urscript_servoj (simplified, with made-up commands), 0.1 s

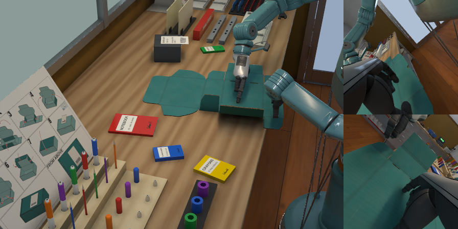R joints 69 25 -88 83 89 -45 -36, 464 -14 13, 0 1 -100, 10 100 1, 73, tips 15 -15 121, 15 103 124, 6 43 75. L joints 17 39 -26 116 80 -75 -53, 343 132 48, 1 -19 -98, 0 98 -19, 29, tips 16 -16 107, 16 -78 108, 6 -44 74. Torso joints 349. Base. Camera 471 1474 879, 14 -82 -55, -99 -17 1
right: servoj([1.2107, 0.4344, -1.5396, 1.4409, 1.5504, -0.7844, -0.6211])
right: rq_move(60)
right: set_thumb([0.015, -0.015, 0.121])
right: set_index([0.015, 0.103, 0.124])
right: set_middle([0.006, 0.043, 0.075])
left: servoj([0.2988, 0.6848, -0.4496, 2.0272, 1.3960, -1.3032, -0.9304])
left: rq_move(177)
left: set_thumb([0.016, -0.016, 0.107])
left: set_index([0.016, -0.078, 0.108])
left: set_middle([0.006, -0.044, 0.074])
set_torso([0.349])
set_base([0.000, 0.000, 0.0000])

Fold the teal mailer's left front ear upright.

right: servoj([1.1892, 0.4293, -1.5446, 1.4148, 1.5539, -0.7739, -0.6498])
right: rq_move(99)
right: set_thumb([0.013, -0.007, 0.123])
right: set_index([0.016, 0.090, 0.127])
right: set_middle([0.007, 0.043, 0.075])
left: servoj([0.2485, 0.7278, -0.4150, 1.9591, 1.4509, -1.2810, -1.0486])
left: rq_move(176)
left: set_middle([0.006, -0.044, 0.075])
set_base([0.000, 0.000, -0.0001])
